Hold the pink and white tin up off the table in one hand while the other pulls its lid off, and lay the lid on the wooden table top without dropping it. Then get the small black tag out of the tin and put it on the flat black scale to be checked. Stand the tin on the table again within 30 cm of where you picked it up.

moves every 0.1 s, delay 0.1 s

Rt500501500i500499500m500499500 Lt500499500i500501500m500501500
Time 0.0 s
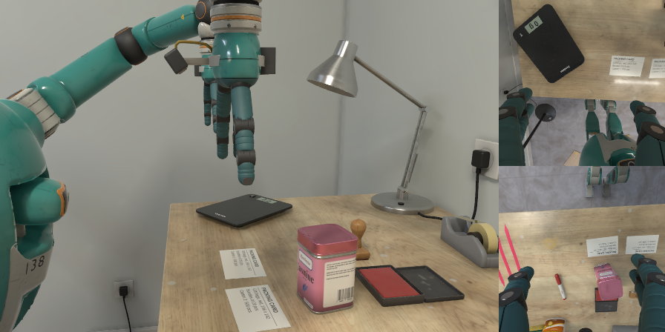C513 R493527374501600501485500599126t500425646i512574647m488574647e451482313 L478528477499600500515500401126t500575645i512426647m488426647e422483524

R502500502t500509500i500491500m500491500 L500503493501500497500t500495500i500505500m500505500
R506501506t500508502i500496501m500496501 L499507481502499494500
R509503510500499500500t500520505i500485504m500485504 L498512469503498490500t500495500i500505500m500505500
R512503512t500502499i500497499m500497499 L499516460504498486500t500496500i500504500m500504500
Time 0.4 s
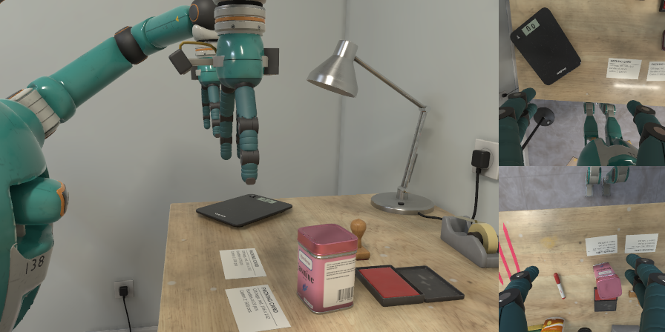C513 R495527376501600501485500599118t500433647i512568647m488568647e452482314 L478530472505600503516502401123t500570646i512431647m488431647e423482523

R514503513500499500500i500499499m500499499 L501519454505498483500t500496500i500504500m500504500
R515503514i500503497m500503497 L502520451504498483500t500496501i500503501m500503501e516488474
R515504514500499500500t500500499i500500499m500500499 L504522451504497483500t500485503i500512502m500512502e519487467
R514504514t500519503i500485502m500485502 L506522452504497483500t500498501i500503501m500503501e523489459
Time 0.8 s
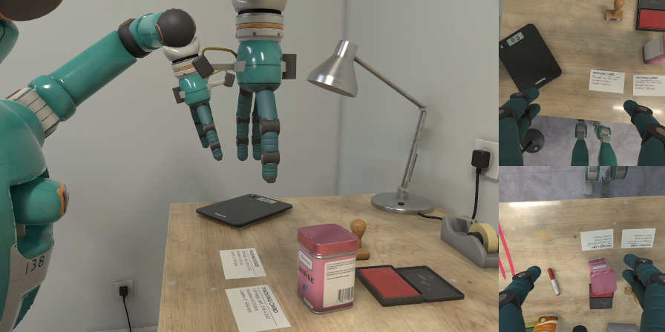C513 R501528382500600500483500599113t500434646i512564647m488564647e457482321 L479538452529595510520504402113t500565646i512435647m488435647e428479515

R513504513500499500500t500502500i500499500m500499500 L508523453504498483500t500491501i500509501m500509501
R514502513t500497499 L511523454503498482500t500507497i500494498m500494498
R514503513 L513524455503498483500t500506498
R513503513500499500500 L516524456504498483500
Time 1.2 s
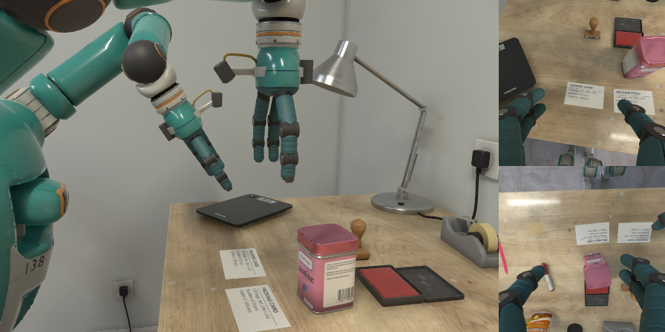C513 R506530387500600500482500598102t500441647i512560648m488560648e461483328 L483547435550585516524504403099t500558647i512442648m488442648e439476495

R513503513 L519524457504498483500
R513503513500499499500 L521524458503499483500e515514440
R513503513500499499500 L523524461503499483500
R512503512 L525525462503499483500
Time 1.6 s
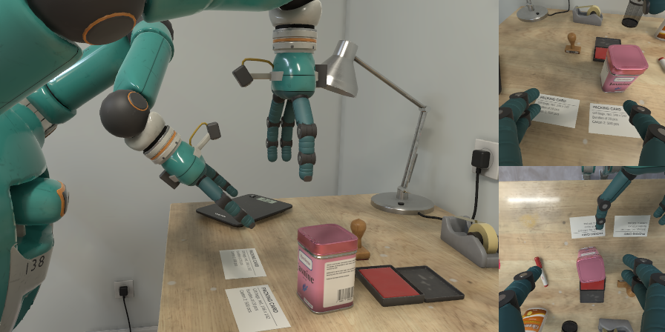C513 R512531392500600500481500598109t500436646i512563647m488563647e464485336 L491557416569569522527504404113t500566646i512435646m488435646e447480468

R511503511500499500500e504501517 L527525465503499484500
R511503511 L528523469503499485500
R509501510 L525518476502500488500
R506502507 L519513483502500491500
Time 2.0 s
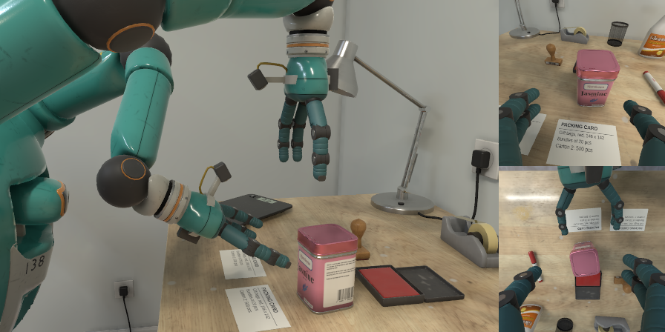C513 R517532398500600500480500598109t500436646i512563647m488563647e467486343 L504568399584548526530501404114t500566646i512435646m488435646e450494445

R503500504 L512508490501500494500
hold
R500500500
hold
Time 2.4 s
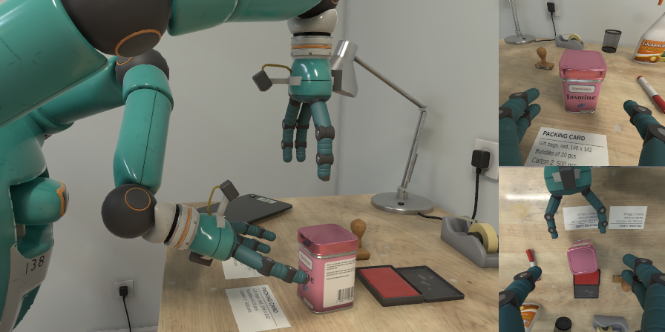C513 R519532399500600500480500598109t500436646i512563647m488563647e467487346 L508571395587541527530500404114t500566646i512435646m488435646e450501437

L501500501
L501500500
L502501501t500494500i500505500m500505500
L509505503
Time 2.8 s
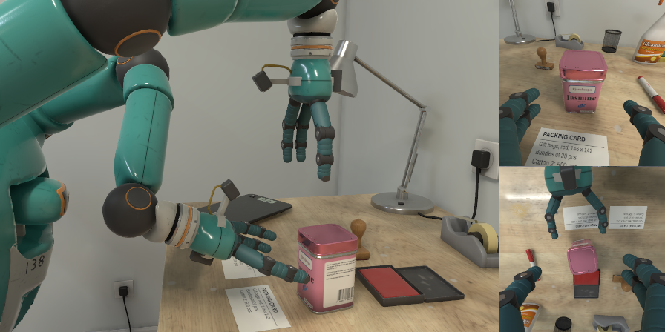C513 R519532399500600500480500598109t500436646i512563647m488563647e467487346 L509571395587541527529500404113t500566646i512435646m488435646e450501438

L517509506500499500500i500505500m500505500
L522511507i500504500m500504500
L524513507t500499500
L525513508500499500500t500499500
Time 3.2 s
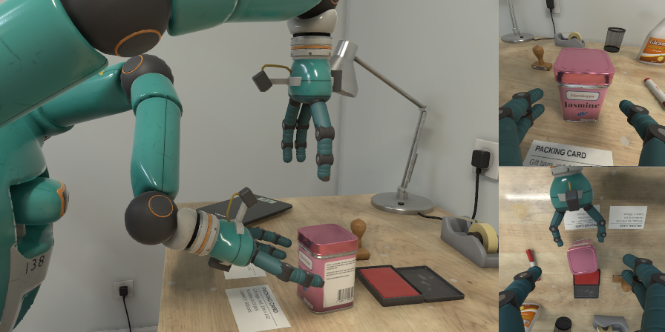C513 R519533399500600500480500598109t500436646i512563647m488563647e467487346 L516575397587541528530500405102t500560646i512441646m488441646e451504439

L524512508t500496501i500506501m500506501
L519510506t500499500i500501500m500501500
L514507504i500499500m500499500
L507504502
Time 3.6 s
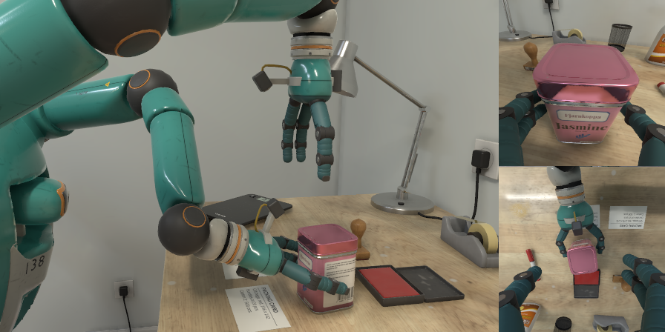C513 R519532399500600500480500598109t500436646i512563647m488563647e467487346 L526580400586542529531500405096t500558646i512445647m488445647e453511440

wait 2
Lt500499500i500501500m500501500
Lt500495500i500505500m500505500
hold
Li500505500m500505500
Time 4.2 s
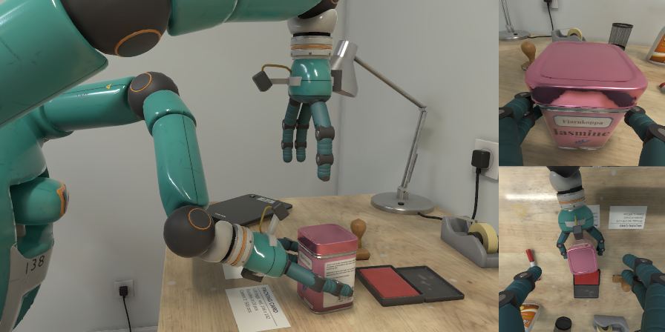C513 R519532399500600500480500598109t500436646i512563647m488563647e467487346 L527580401586541528531500405094t500556646i512445647m488445647e454512440

Lt500498500i500505500m500505500
Li500505500m500505500
Lt500498500i500505500m500505500
Lt500497500i500505500m500505500
Lt500496500i500505500m500505500
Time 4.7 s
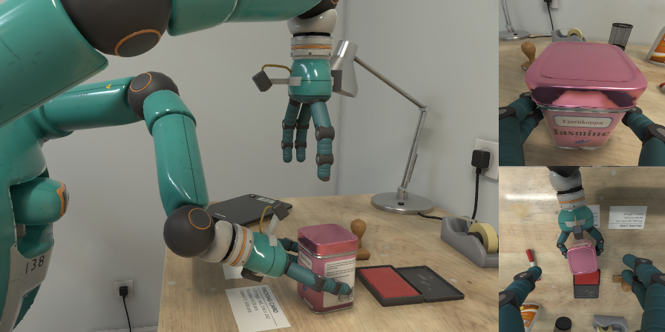C513 R519532399500600500480500598109t500436646i512563647m488563647e467487346 L527580401586541528531500405086t500553646i512451647m488451647e454512440

Lt500496500i500505500m500505500
Lt500496500i500505500m500505500
Lt500496500i500505500m500505500
Lt500496500i500505500m500505500
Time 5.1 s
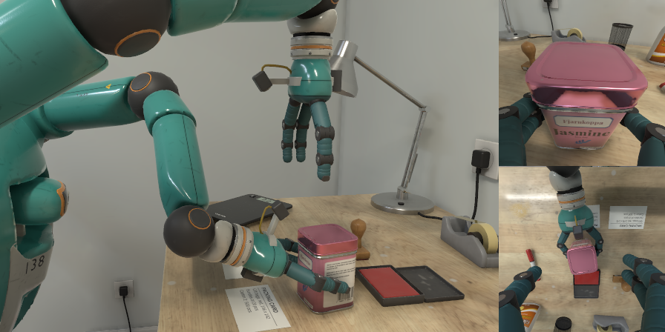C513 R519532399500600500480500598109t500436646i512563647m488563647e467487346 L527580401586541528531500405075t500549646i512456646m488456646e454512440

Lt500496500i500505500m500505500
Lt500492500i500506500m500506500
Lt500475496i500518497m500518497
Lt500460489i500529493m500529493
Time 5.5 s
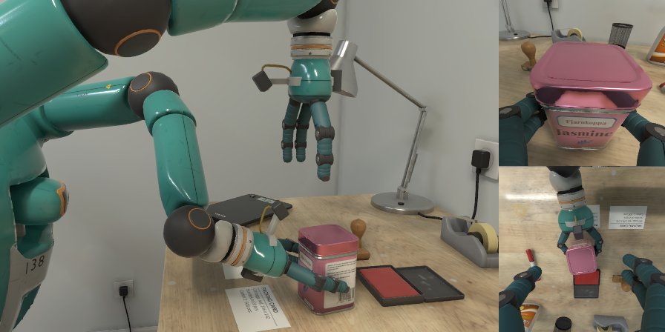C513 R519532399500600500480500598109t500436646i512563647m488563647e467487346 L527580401586541528531500405070t500547646i512459647m488459647e454512440

L500496500t500458488i500532492m500532492
L500489500t500457486i500535491m500535491
R501498501 L500479500
R502497502500499500500 L498472500t500458487
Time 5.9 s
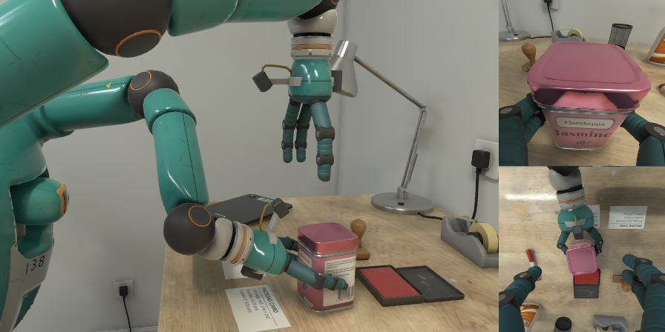C513 R519533399500600500480500598109t500436646i512563647m488563647e467487346 L527579401586542528531500405067t500544645i512460646m488460646e454510440

R504502505 L493470502500502500500e496472510
R507510508500498500500 L486473504500506500500e496469514
R507515508 L485480505500506500500e496474513
R505515506500499500500 L490486504500504500500
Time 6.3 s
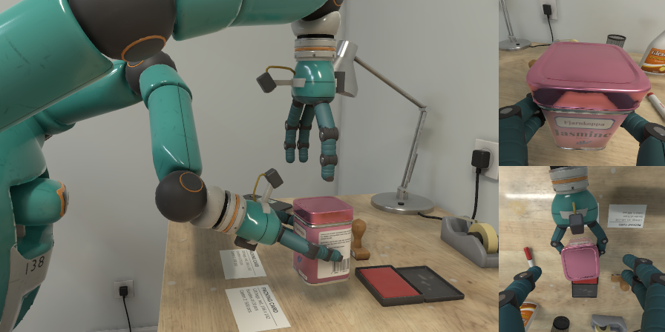C513 R521534401500600500478500598109t500436646i512563647m488563647e468488349 L524567401588542525527500404067t500544645i512460646m488460646e452500445

R503512503 L495494502500502500500
hold
hold
hold
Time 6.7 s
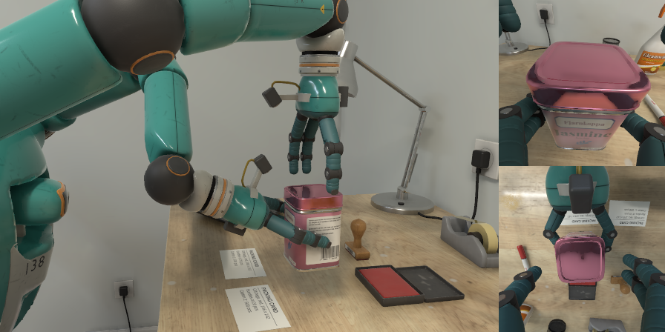C513 R522538403500600500477500597109t500436646i512563647m488563647e470490351 L521563402589541521523500403067t500544645i512460646m488460646e451495448

R498507498t500506500i500496500m500496500
R496514497499501500500
R497516498i500496500m500496500
R498512500
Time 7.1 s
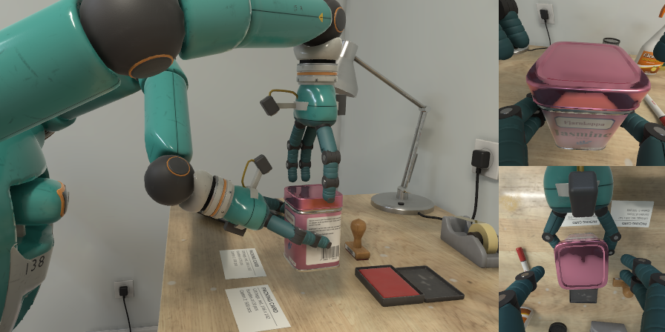C513 R521542402500600499478501598101t500441646i512559647m488559647e470491349 L521563402589541521523500403067t500544645i512460646m488460646e451495448

R499507500t500513501i500489501m500489501
Rt500499500i500499500m500499500 L499499500
Rt500511501i500490501m500490501
Rt500494499i500504499m500504499 L500499500
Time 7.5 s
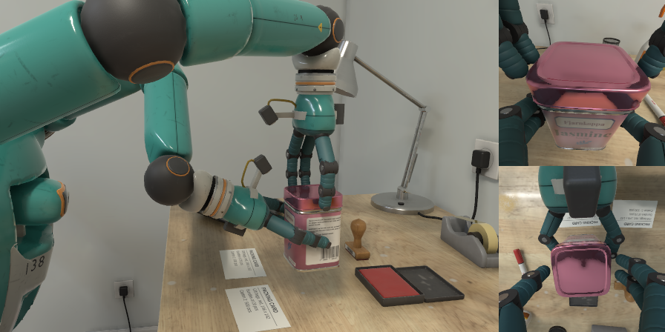C513 R521545402500600499478501598090t500446646i512554647m488554647e470493348 L521563402589541521523500403067t500544645i512460646m488460646e451495448

Rt500499499i500499499m500499499
Rt500499499i500498499m500498499
Rt500504500
Rt500505500i500495500m500495500
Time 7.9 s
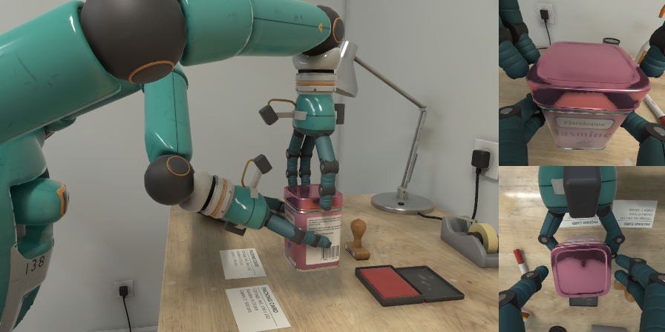C513 R521545402500600499478501598090t500446646i512553647m488553647e470493348 L521563402589541521523500403067t500544645i512460646m488460646e451495448

Rt500504500i500495500m500495500
Ri500495500m500495500
Rt500502500i500495500m500495500
Rt500503500i500499500m500501500
Rt500514500i500489500m500489500
Rt500530495i500476497m500476497
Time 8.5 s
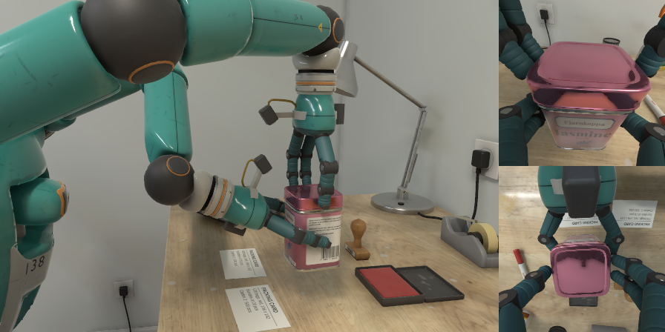C513 R521545402500600499478501598079t500450646i512547647m488547647e470493348 L521563402589541521523500403067t500544645i512460646m488460646e451495447

Rt500542490i500465494m500465494
hold
Rt500543488i500464493m500464493
R500496500
R500492500
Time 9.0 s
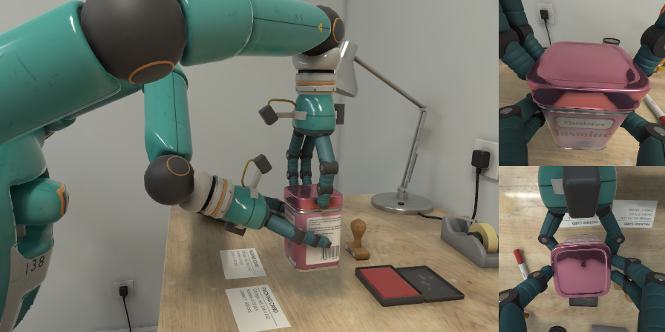C513 R521545402500600499478501598075t500454645i512545647m488545647e470493348 L521563402589541521523500403067t500544645i512460646m488460646e451495448

R500489500e497493502
R500487500e496493502
R500484501e497494503
R499486500e498495504
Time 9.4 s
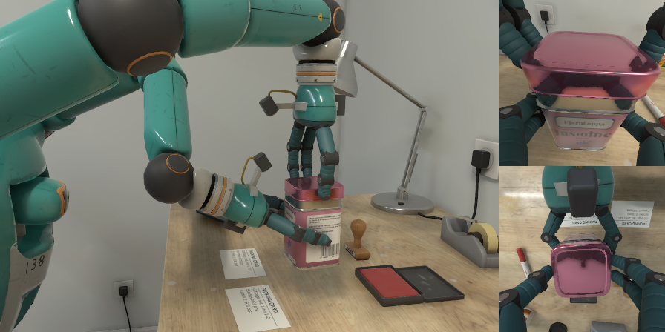C513 R521540402500600500478500598075t500454645i512545647m488545647e470491349 L521563402588542521523500403067t500544645i512460646m488460646e451494448

R500487500500500500500e498494505
R500487500
R500491500
hold
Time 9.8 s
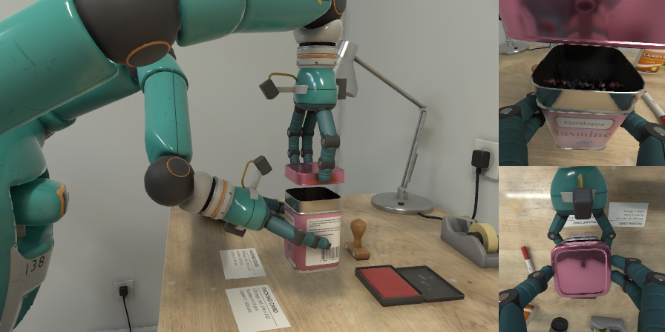C513 R521535402500600500478500598075t500454645i512545647m488545647e469489350 L521563402588541521523500403067t500544645i512460646m488460646e451495448

hold
hold
R504500499 L492499511497500504500
R508501498 L484499523495500508500
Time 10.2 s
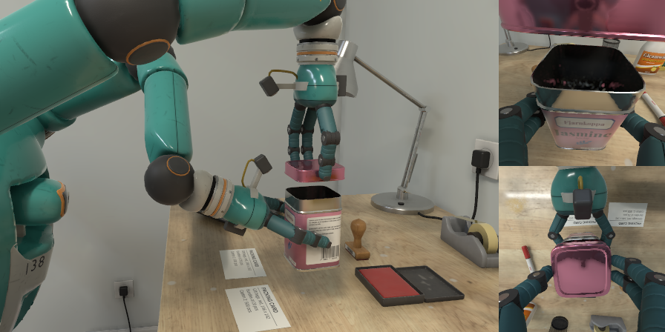C513 R521534402500600500478500598075t500454645i512545647m488545647e469488351 L521563402589541521523500403067t500544645i512460646m488460646e451495448

R511505498 L477499534492500512500
R511510498 L472500539490500515500
R510516498 L470500543489499516500e491481561
R510521498 L469500544489499516500e486483562
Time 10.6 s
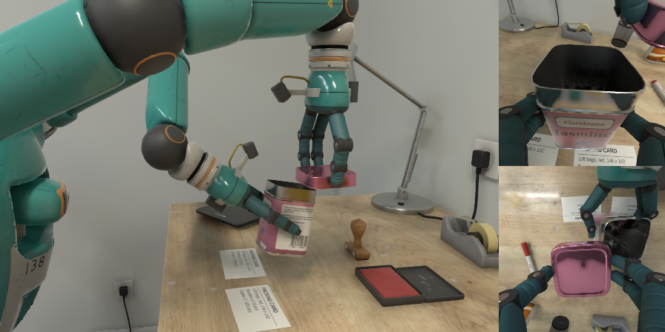C513 R526537401500600500478500598075t500454645i512545647m488545647e470491353 L510564418578560514524492403067t500544645i512460646m488460646e451487466

R509527497 L469500545489500516500e481488564
R507532498 L470499546489500516500e476493565
R506540498 L470501546489499517500e471497564
R506543498 L470500546489499517500e466501561
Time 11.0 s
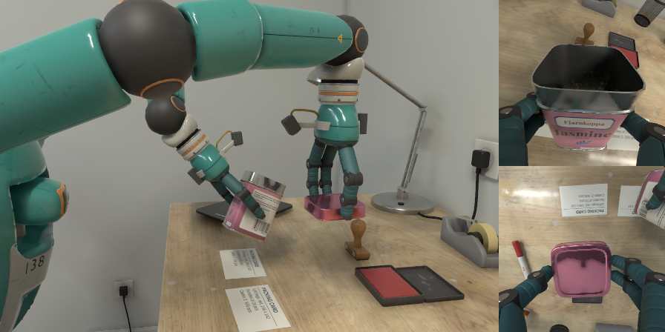C513 R530550400500600500478500598075t500454645i512545647m488545647e472496353 L496565437562579503528482406067t500544645i512460646m488460646e444482494

R504549497 L470500544489500516500e462506559
R502552498 L471500543490500515500e459509555
R502550498 L472501544490500515500e457512548
R501544500 L473501543490499515500e456514543
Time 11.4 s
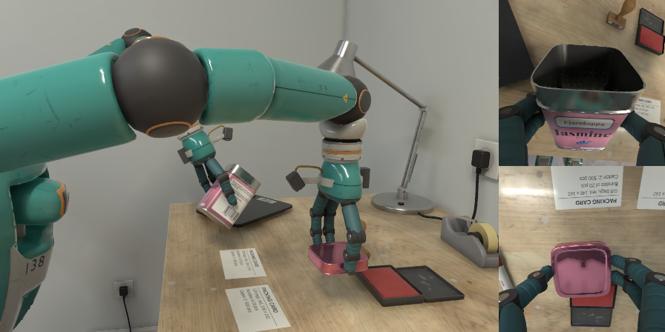C513 R531572399500600499478500598075t500454645i512545647m488545647e475506351 L483565456542590490533475409067t500544645i512460646m488460646e428484520

R500534500 L476501537491499513500e462515533
R500523500 L481500529493500510500e470513523
R500515499 L487501520496500507500e480509514
R500510499 L492500513497500504500e487506508
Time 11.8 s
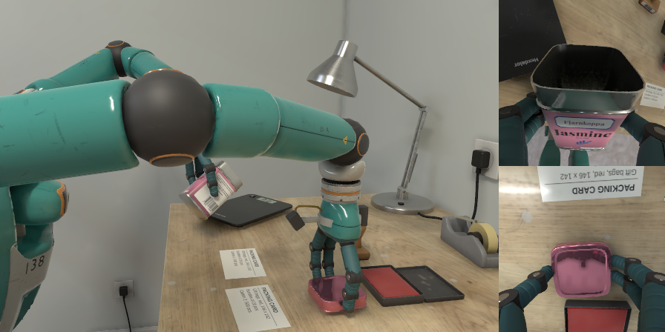C513 R532585399500600500478500598075t500454645i512545647m488545647e477513351 L473566470526594479539470413067t500544645i512460646m488460646e411490535

R500505500 L497499506499500502500
hold
R500502500 L500500500
hold
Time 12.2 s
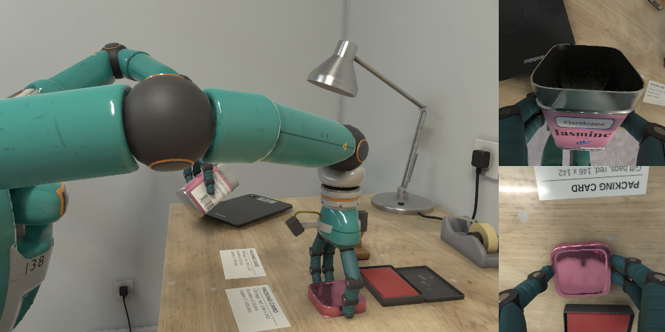C513 R532586399500600500478500598074t500454645i512545647m488545647e477514350 L472566472523595477540470413067t500544645i512460646m488460646e408491537

Rt500533493i500472496m500472496 L499499502500500501500
Rt500512500i500490500m500490500 L495500510498499504500
Rt500499500i500501500m500501500 L489500520495499507500
Rt500498500i500502500m500502500 L484502527492500510500
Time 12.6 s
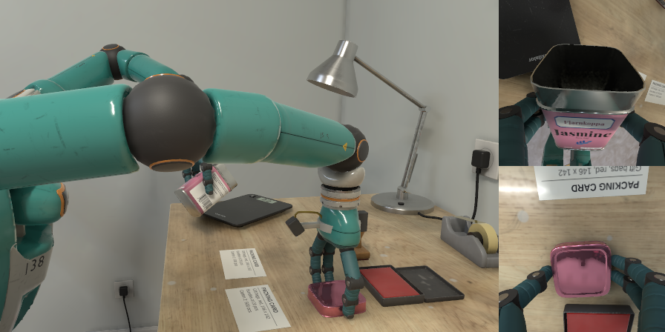C513 R532586399500600500478500598076t500453645i512546647m488546647e477514350 L470566475520595476542470414067t500544645i512460646m488460646e406492538

Rt500497500i500503500m500503500 L484503528491500512500
Rt500497500i500504500m500504500 L492505519490500514500
R500498500t500489500i500512500m500512500 L501507509490500515500
R501490500t500491500i500510500 L506509504490500515500
